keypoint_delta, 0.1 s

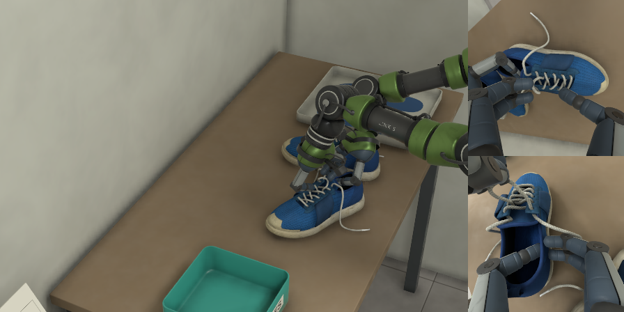R 222 1158 1475, -58 75 -33, -49 0 87, 1, tips 0 -10 128, 12 6 129, -12 9 130. L 183 1101 1404, 13 95 28, -79 27 -55, 35, tips 0 27 130, 12 -25 131, -12 -25 131. Base. Camera 1213, -1 59 81, 100 1 0

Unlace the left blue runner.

R503507501497499503501499496t500516489i500490494m500488493 L500500502497501498505499503t500500500i500500500m500500500 B500500500
